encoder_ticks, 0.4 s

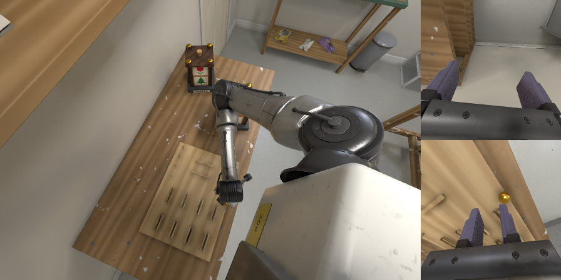R joints 52 30 -127 131 27 -79 46, 148 -120 105, 0 0 -100, -96 27 0, 28. L joints 75 101 -101 123 78 -67 23, 279 518 287, 0 0 -100, 0 100 0, 94. Torso joints 613. Base. Head -62 68. Camera 186 -50 856, 17 -33 -93, -89 -46 0
2638,2387,602,3540,2351,1150,2573,28,2900,3203,895,3443,2934,1291,2314,94,613,0,0,2048,1339,2827

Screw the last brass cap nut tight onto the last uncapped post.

2592,2338,594,3489,2328,1146,2407,42,2899,3202,894,3443,2932,1293,2315,94,613,0,0,2048,1339,2827
